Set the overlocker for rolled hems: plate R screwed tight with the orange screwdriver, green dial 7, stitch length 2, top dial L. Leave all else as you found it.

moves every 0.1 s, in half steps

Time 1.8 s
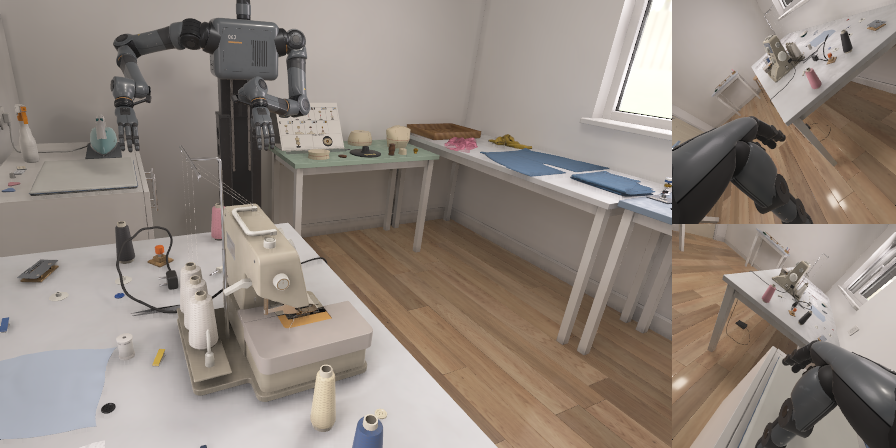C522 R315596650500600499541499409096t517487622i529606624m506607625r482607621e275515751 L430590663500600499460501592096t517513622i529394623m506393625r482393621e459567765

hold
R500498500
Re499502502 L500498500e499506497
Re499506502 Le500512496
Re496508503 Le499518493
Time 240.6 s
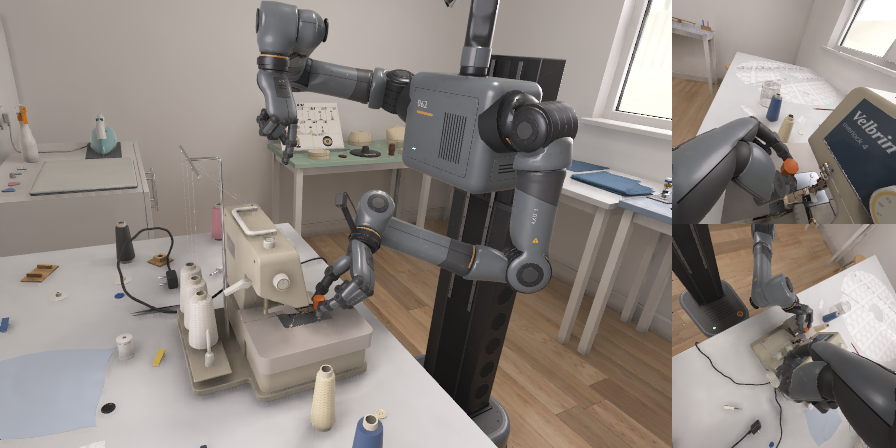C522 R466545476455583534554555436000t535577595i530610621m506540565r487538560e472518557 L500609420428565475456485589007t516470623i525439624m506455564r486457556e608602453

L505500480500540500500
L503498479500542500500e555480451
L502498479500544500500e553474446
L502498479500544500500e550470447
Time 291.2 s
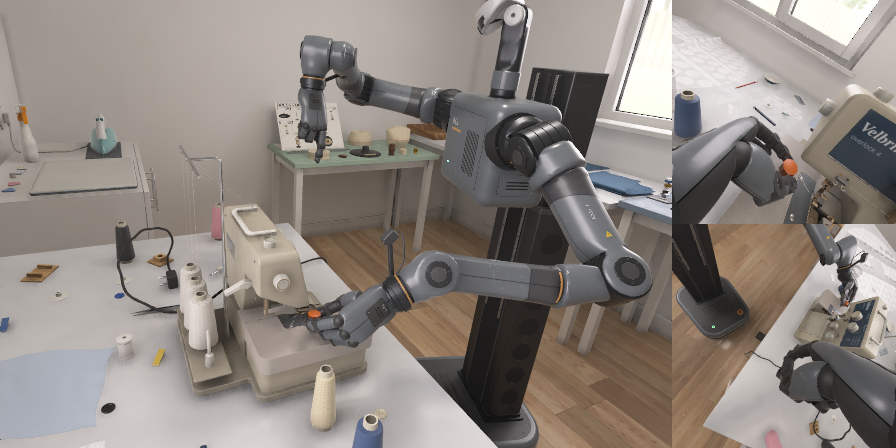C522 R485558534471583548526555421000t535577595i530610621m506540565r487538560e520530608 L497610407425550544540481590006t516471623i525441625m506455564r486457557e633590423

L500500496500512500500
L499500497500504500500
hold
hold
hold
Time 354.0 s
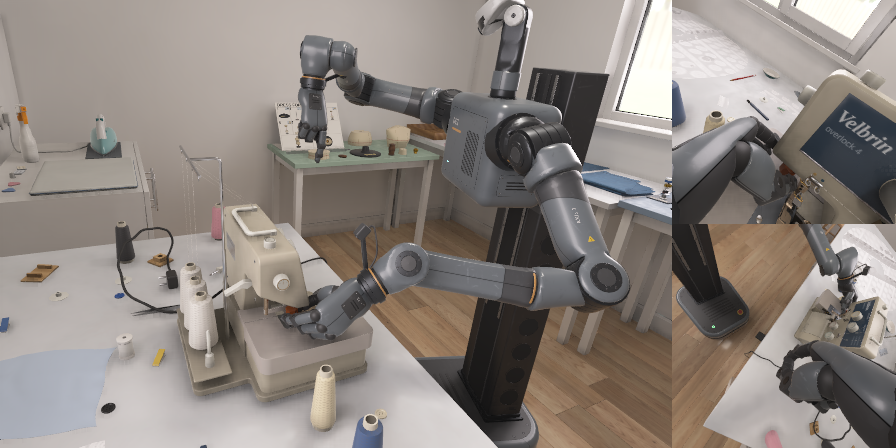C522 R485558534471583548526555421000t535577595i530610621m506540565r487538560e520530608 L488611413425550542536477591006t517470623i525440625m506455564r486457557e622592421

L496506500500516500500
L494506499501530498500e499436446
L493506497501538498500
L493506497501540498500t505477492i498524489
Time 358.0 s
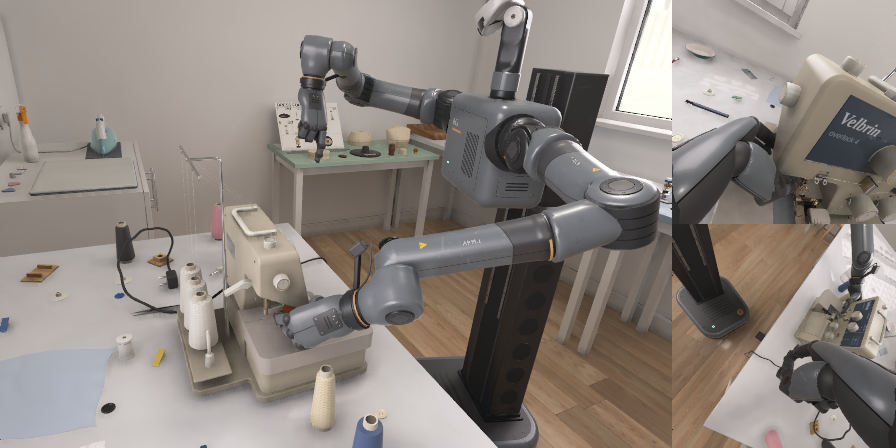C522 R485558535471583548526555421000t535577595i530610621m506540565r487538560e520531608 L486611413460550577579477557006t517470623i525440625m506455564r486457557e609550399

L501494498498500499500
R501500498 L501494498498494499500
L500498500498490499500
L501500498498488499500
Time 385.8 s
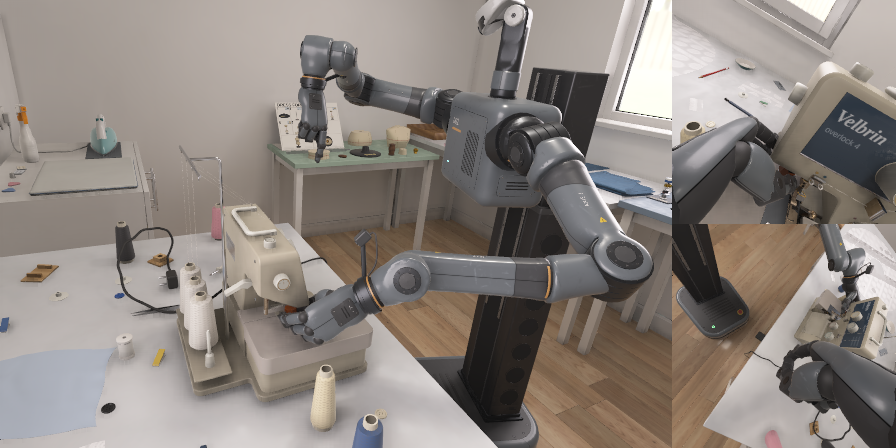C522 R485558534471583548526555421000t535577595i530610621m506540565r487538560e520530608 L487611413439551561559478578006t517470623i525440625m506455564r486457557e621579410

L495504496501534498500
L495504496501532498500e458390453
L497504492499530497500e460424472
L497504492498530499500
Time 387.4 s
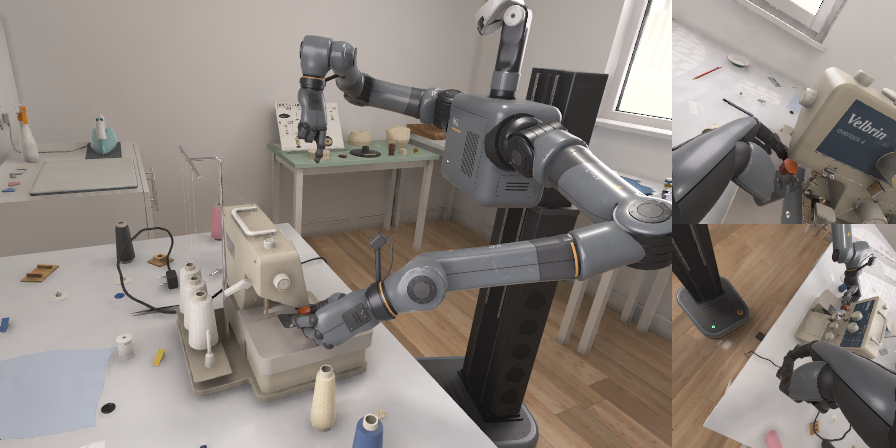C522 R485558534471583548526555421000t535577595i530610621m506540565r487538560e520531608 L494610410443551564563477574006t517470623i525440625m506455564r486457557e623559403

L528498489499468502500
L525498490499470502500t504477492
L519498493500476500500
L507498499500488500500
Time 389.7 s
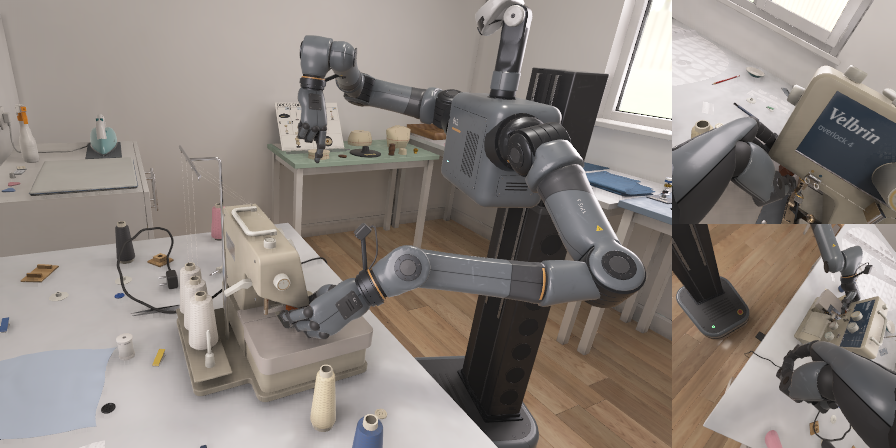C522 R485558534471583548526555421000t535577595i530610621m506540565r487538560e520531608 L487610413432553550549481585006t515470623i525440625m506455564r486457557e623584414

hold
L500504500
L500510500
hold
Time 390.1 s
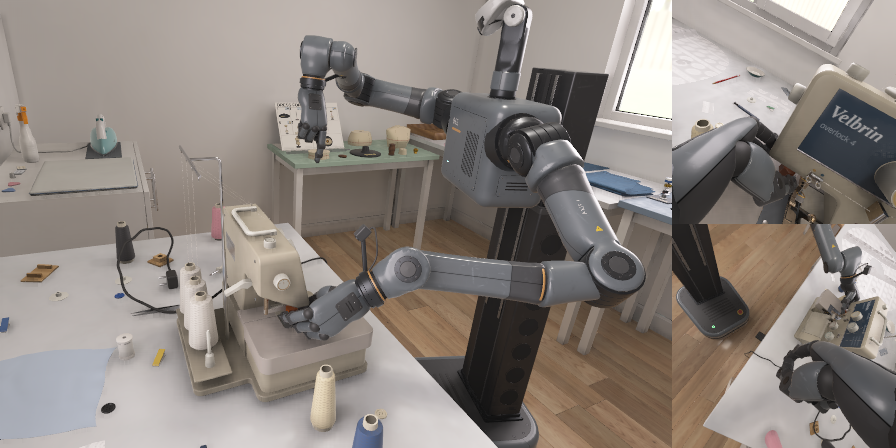C522 R485558534471583548526555421000t535577595i530610621m506540565r487538560e520531608 L487611413432553550549481585006t516470623i525440625m506455564r486457557e623585414

hold
L500504500500500500500
hold
hold
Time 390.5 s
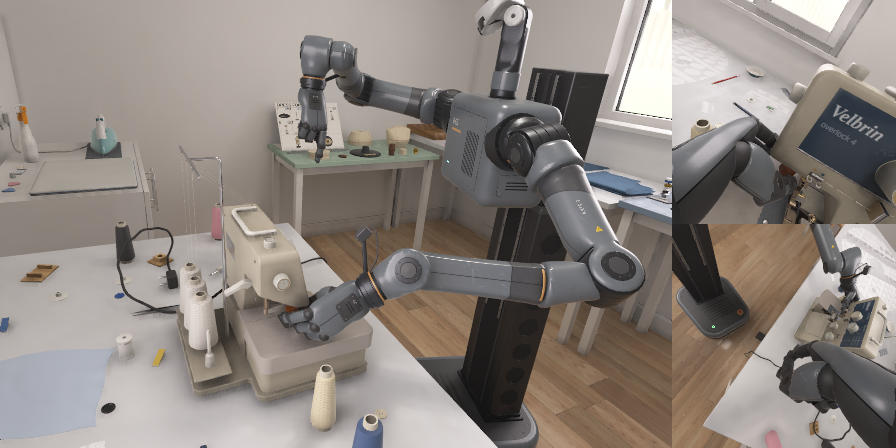C522 R485558534471583548526555421000t535577595i530610621m506540565r487538560e520531608 L487611413432553551549482585006t516470623i525440625m506455564r486457557e623585415

L498504499500514500500e497462474
L498504499500528500500
L496504498501534498500
L497504496501530498500
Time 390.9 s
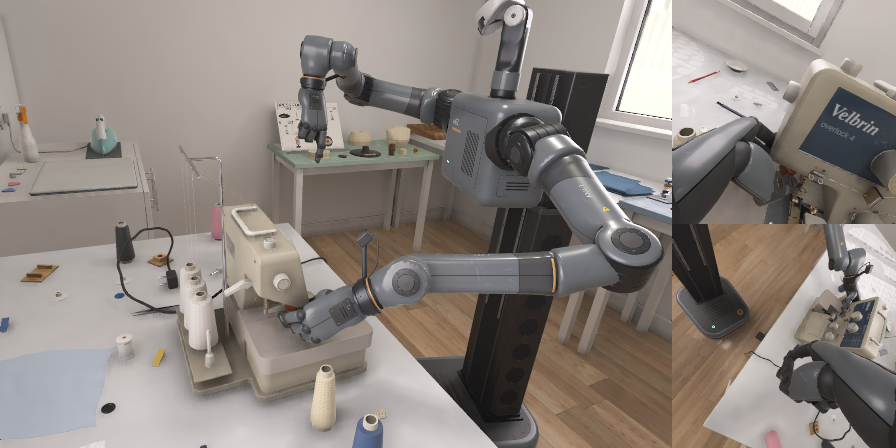C522 R485558534471583548526555421000t535577595i530610621m506540565r487538560e520531608 L487611413443553563565482574006t517470623i525440625m506455564r486457557e621572407

L500502496498518499500
hold
hold
L500504500
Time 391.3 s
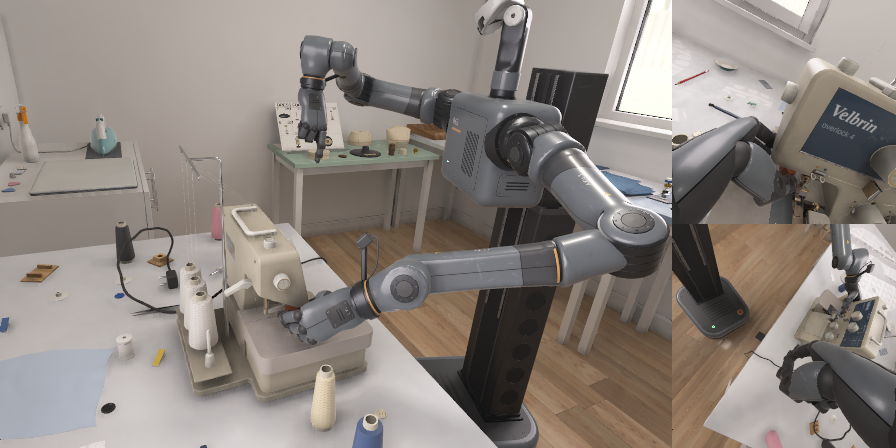C522 R485558535471583548526555421000t535577595i530610621m506540565r487538560e520531608 L487611413446553565568482571006t517470623i525440625m506455564r486457557e618563403

hold
hold
L498504504501508498500
L496504503501514498500
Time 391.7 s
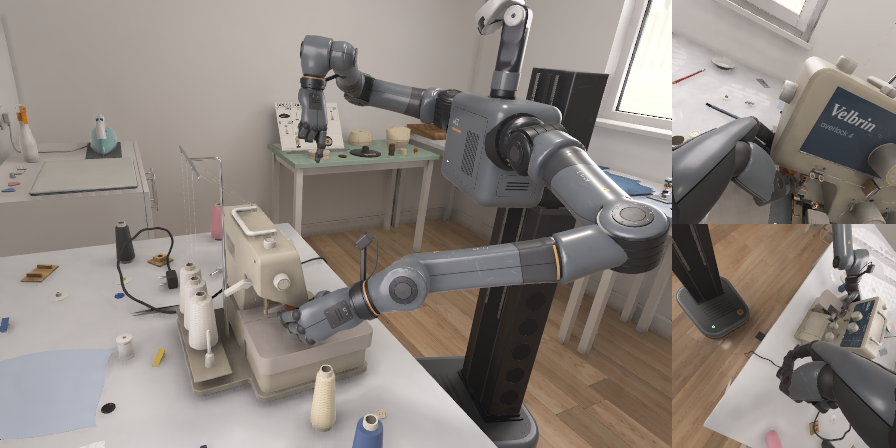C522 R485558535471583548526555421000t535577595i530610621m506540565r487538560e520531608 L487611414449553567571482568006t517470623i525440625m506455564r486457557e617561402

L497506505503520499500e452410479
L499504497501516498500e450408485
L501504485496512498500e470454494
L500504491498518499500e493522501
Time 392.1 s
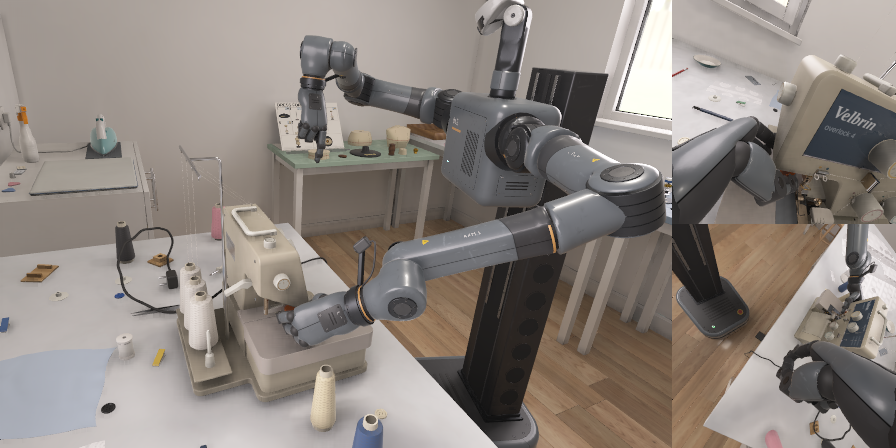C522 R485558535471583548526555421000t535577595i530610621m506540565r487538560e520530608 L487611412457554572578482560007t519471623i525440625m506455564r486457557e609545399

L499502502503520499500
hold
L502502501500504500500
hold
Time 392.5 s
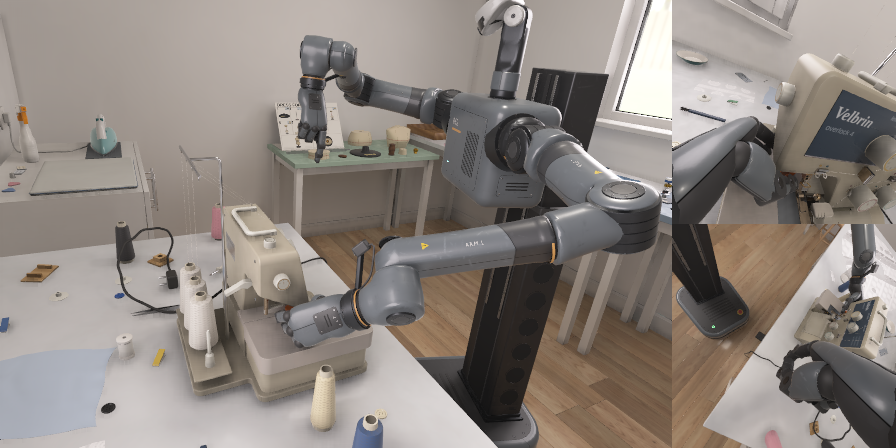C522 R485558534471583548526555421000t535577595i530610621m506540565r487538560e520531608 L487611413462553576582482554006t518470623i525440625m506455564r486457557e609551400

Lt503477492
hold
hold
L500498500
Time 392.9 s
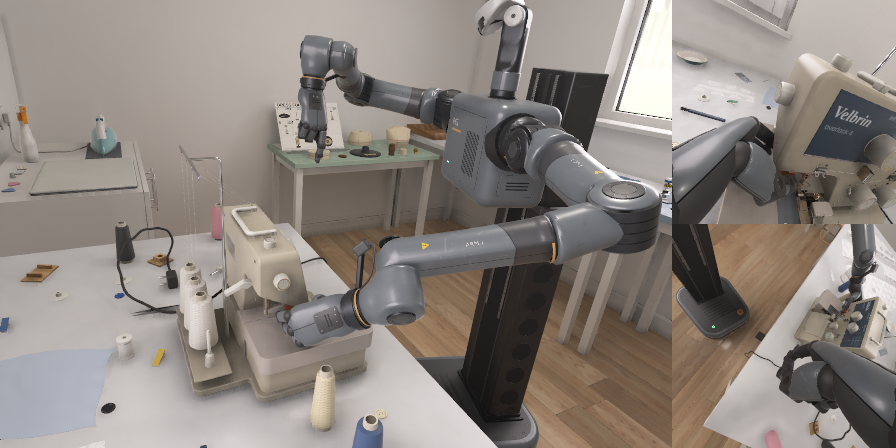C522 R485558534471583548526555421000t535577595i530610621m506540565r487538560e520531608 L487611413462553576582482554006t517470623i525440625m506455564r486457557e610552400

L500494500
L500492500
hold
hold
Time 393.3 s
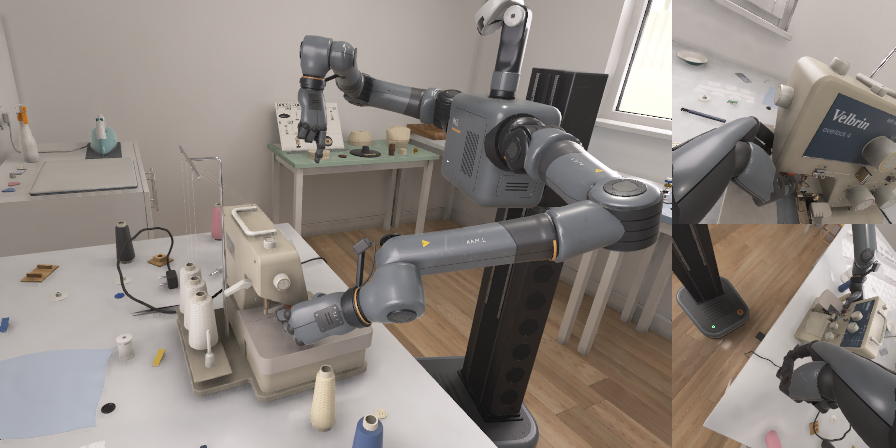C522 R485558534471583548526555421000t535577595i530610621m506540565r487538560e520531608 L487610413462553576582482554006t515470623i525440625m506455564r486457557e610551400

hold
hold
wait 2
Le504512502
L499500502e509528504
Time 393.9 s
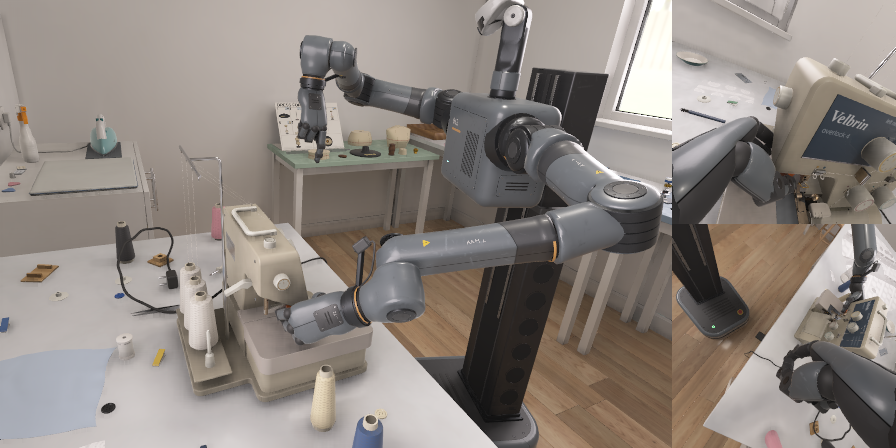C522 R485558534471583548526555421000t535577595i530610621m506540565r487538560e520531608 L487610413462553576582482554006t515470623i525440625m506455564r486457557e610551400

Le512544508
Le514554511
Le513558515
L501500498e512556517
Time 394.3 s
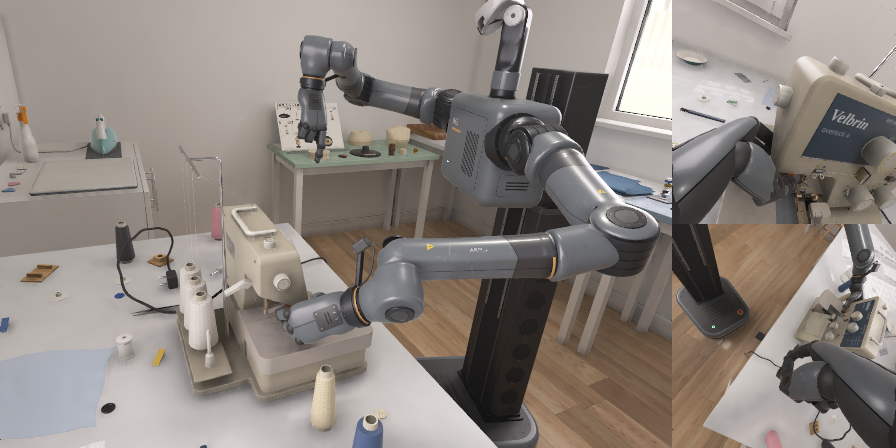C522 R485558534471583548526555421000t535577595i530610621m506540565r487538560e520531608 L487610413462553576582482554006t515470623i525440625m506455564r486457557e613562402

L507500495500492500500t507477492e520524510
L514502489498480499500e527488500
L523498489498472499500e537474498
L530498492500468500500
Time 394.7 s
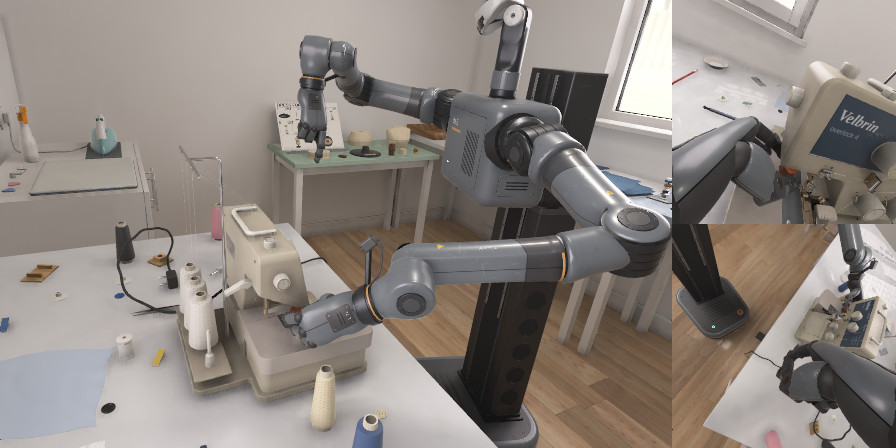C522 R485558534471583548526555421000t535577595i530610621m506540565r487538560e520530608 L490610410452554569573482566006t516470623i525440625m506455564r486457557e619563403

L532496498502466501500
L533496496501464503500
L531498491499462502500
L529498490500464500500
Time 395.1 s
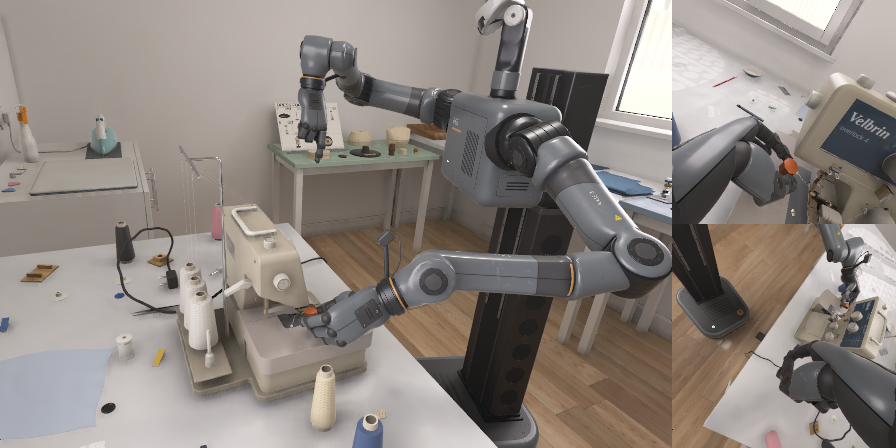C522 R485558534471583548526555421000t535577595i530610621m506540565r487538560e520531608 L497610409435553554553482583006t516470623i525440625m506455564r486457557e630577412

L520498494500476500500
hold
hold
L498502499
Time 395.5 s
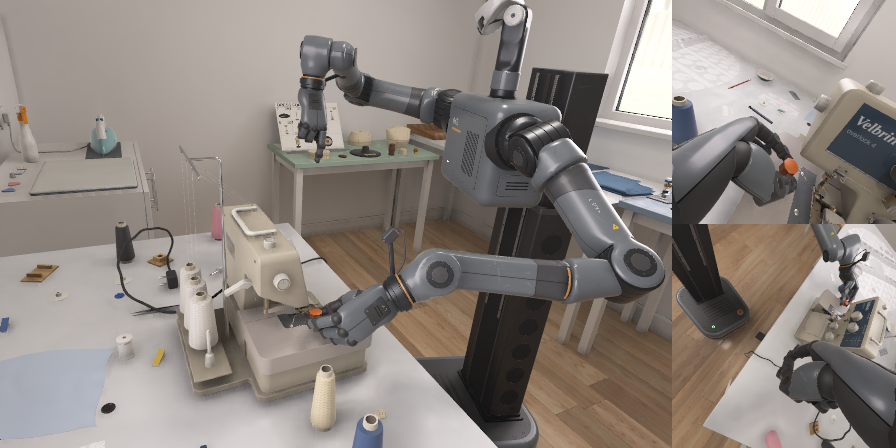C522 R485558534471583548526555421000t535577595i530610621m506540565r487538560e520530608 L498609408431553549547482586006t516470623i525440625m506455564r486457557e633584418

hold
hold
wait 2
L487500505
L475500510499502502500
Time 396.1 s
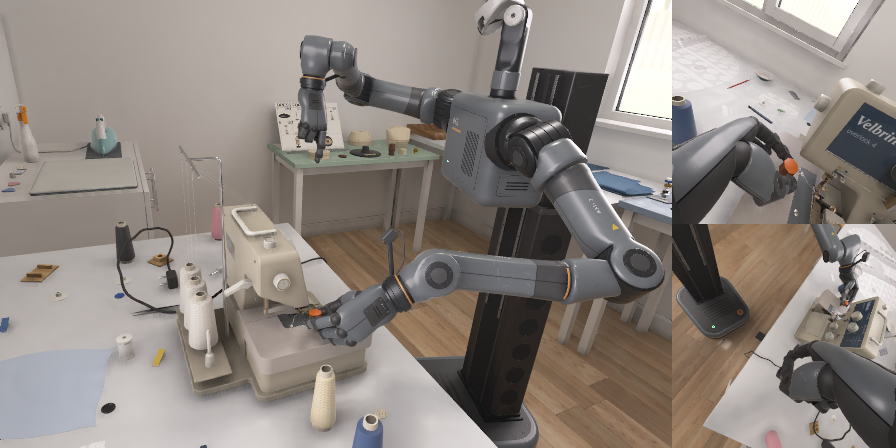C522 R485558534471583548526555421000t535577595i530610621m506540565r487538560e520530608 L497610408431553549547482586006t516470623i525440625m506455564r486457557e632585418

L467500513
L467500513499502502500e470506492
L470500517500502500500e472506493
L474500516
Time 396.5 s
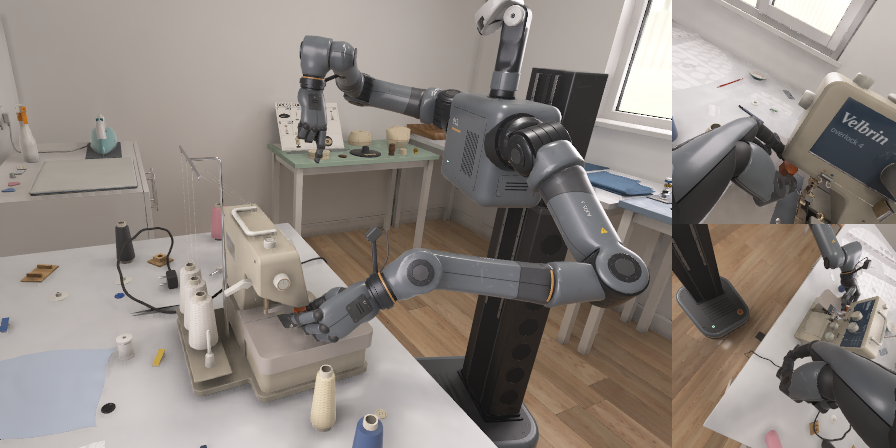C522 R485558534471583548526555421000t535577595i530610621m506540565r487538560e520531608 L490610411432553550549483585006t516470623i525440625m506455564r486457557e626587417

L480502513
L488504507
L496506505
L499508502
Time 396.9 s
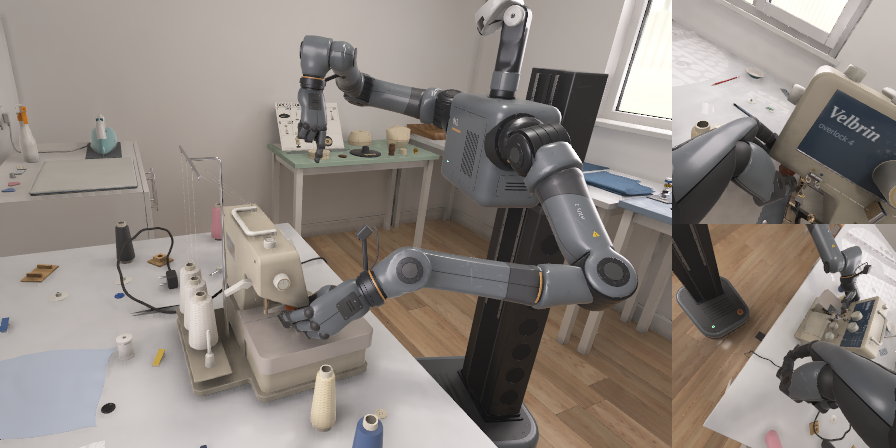C522 R485558534471583548526555421000t535577595i530610621m506540565r487538560e520531608 L487611413432553550549482585006t516470623i525440625m506455564r486457557e623589418

L500506500500502500500
L500504500500506500500
L498504499500520500500
L496504498500532500500
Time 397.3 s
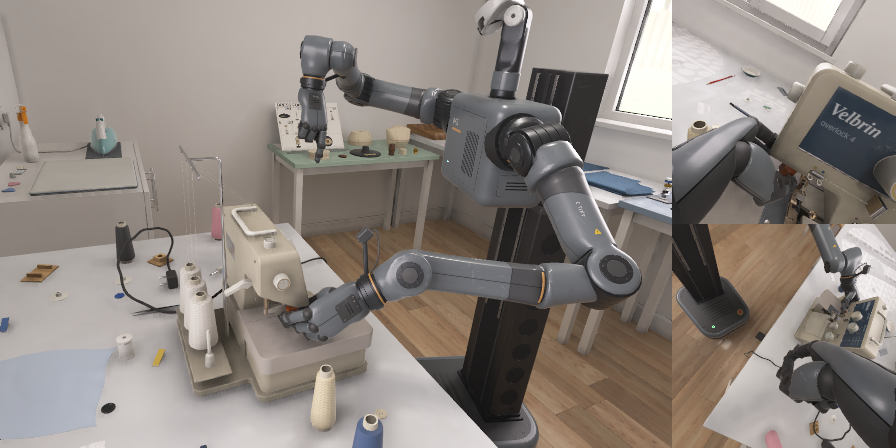C522 R485558535471583548526555421000t535577595i530610621m506540565r487538560e520531608 L487611413435553555555483582006t516470623i525440625m506455564r486457557e623585415

L496504498500538500500
L497504496501538498500
L497504492501532498500e455376450
L498504490499528497500e461428475
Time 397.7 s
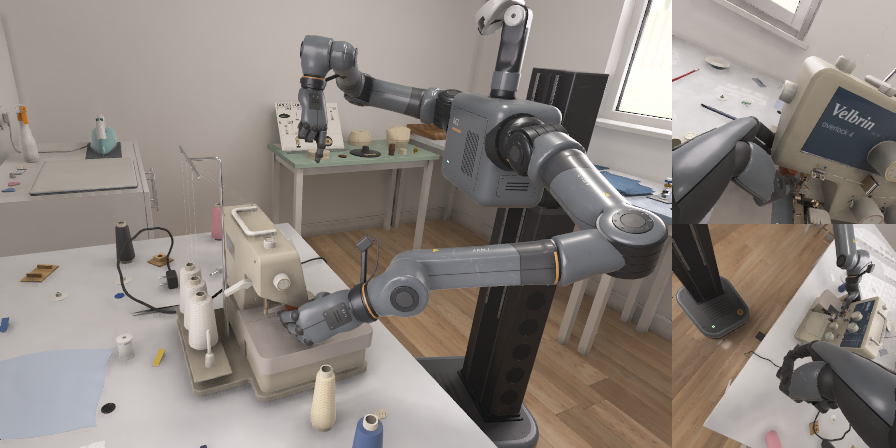C522 R485558534471583548526555421000t535577595i530610621m506540565r487538560e520531608 L487611413450553569573483566006t517470623i525440625m506455564r486457557e616561402

L498504495498526499500e476490495
L499502502500518500500
hold
L502498501
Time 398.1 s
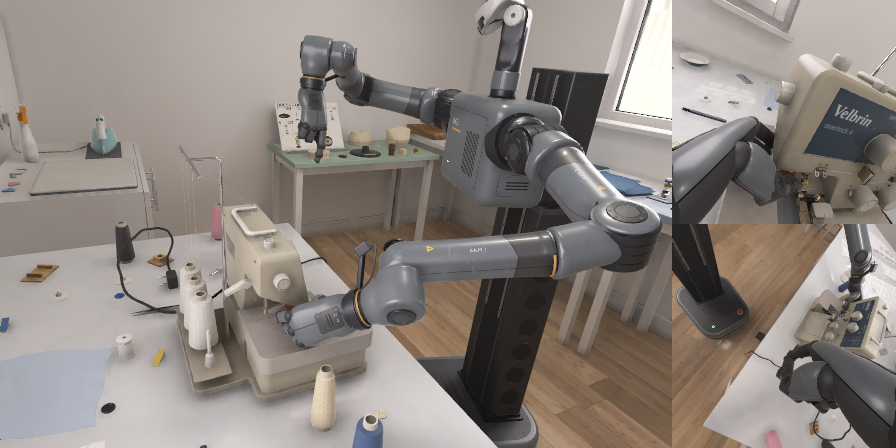C522 R485558534471583548526555421000t535577595i530610621m506540565r487538560e520530608 L487611413460553575582483555006t518470623i525440625m506455564r486457557e613560401

L502494501501498498500
L500494500501490498500
L500498496498482499500
L502498501497480501500e503454493
